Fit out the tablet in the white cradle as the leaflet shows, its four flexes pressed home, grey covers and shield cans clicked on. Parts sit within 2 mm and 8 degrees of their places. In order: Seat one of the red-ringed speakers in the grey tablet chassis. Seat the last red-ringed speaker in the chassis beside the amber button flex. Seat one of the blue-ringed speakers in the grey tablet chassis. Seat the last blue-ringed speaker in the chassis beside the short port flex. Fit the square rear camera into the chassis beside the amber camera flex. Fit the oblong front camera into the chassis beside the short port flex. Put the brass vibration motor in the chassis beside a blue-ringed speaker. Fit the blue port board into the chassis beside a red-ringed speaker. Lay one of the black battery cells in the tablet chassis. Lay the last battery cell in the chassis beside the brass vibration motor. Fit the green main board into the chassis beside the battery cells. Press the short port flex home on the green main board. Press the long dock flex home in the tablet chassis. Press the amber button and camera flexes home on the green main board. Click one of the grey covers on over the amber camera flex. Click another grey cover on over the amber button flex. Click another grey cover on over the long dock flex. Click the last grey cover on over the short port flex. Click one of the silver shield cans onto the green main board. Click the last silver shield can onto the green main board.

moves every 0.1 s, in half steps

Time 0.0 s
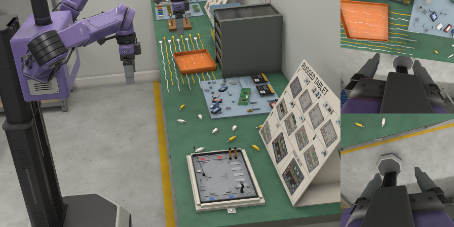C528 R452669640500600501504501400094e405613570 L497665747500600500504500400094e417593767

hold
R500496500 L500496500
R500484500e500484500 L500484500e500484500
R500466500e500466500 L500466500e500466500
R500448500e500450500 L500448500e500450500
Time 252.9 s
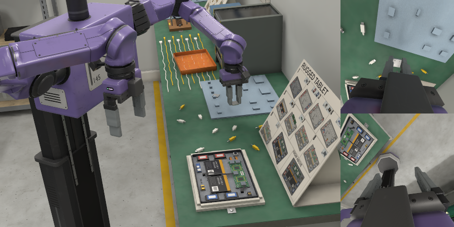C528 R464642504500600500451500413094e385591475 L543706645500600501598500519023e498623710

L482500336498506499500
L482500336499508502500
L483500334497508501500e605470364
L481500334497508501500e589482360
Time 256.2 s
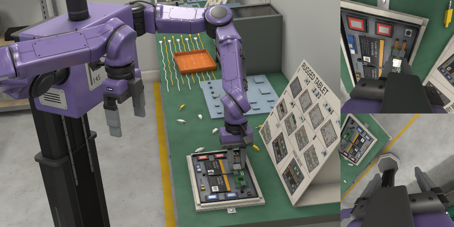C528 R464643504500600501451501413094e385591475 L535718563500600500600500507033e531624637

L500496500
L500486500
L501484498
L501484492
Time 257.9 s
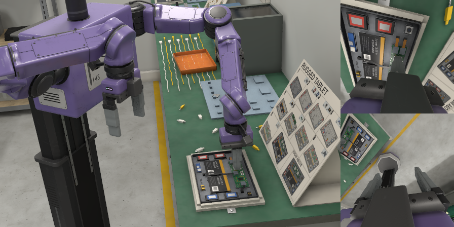C528 R464642504500600500451501413094e385591475 L535717561501600500600499508000e531624635

L500494500
L502474496
L500454500
L499438539498504499500
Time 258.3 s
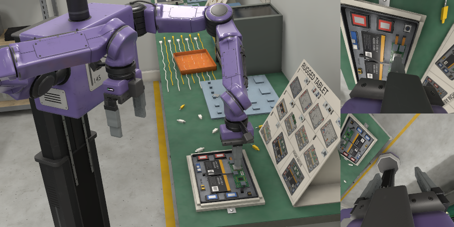C528 R464643504500600501451501413094e385591475 L535713561500600500600500507000e531622636

L494440586499510502536
L494454632499516502500
L496474659499518502500
L495490672500518500500
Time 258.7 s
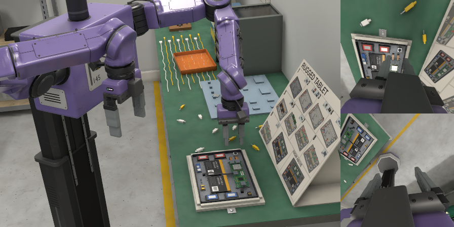C528 R464642504500600501451501413094e385591475 L535706582500600499600500499036e532615654

L492498674502518501500
L490500674502520501500e445498666
L491500672502520501500e427512664
L490500674502520501500
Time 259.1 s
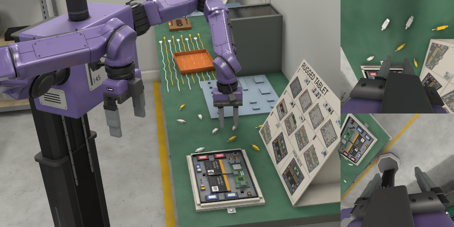C528 R464643504500600501451501413094e385591475 L534705606501600499599499490036e524614682

L490502674502520501500
L489502671502520501500
L490502669502520501500e333578634
L488502668501518503500e317578610
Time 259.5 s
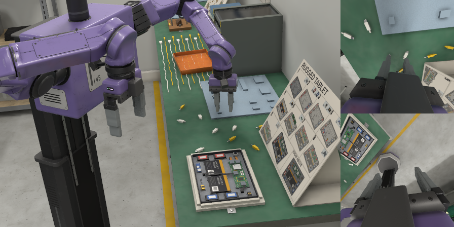C528 R464642504500600501451501413094e385592476 L533705634501600499598499478036e501623708

L489502671504518502500
L491504676504518502500
L492502679504520500500
L491502681504520502500
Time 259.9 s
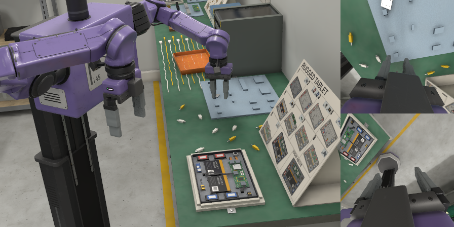C528 R464643504500600501451501413094e385591475 L531706665500600498594499467036e472631719

L492504679504520500500
L493512662504516502500
L493520636502514501500
L495526595502510501500
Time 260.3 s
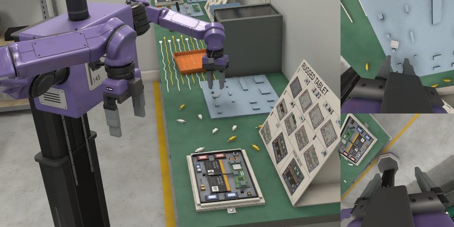C528 R464642504500600501451501413094e385591475 L530708690500600499591500458036e455630720

L499528558
L498524530
hold
L500506504
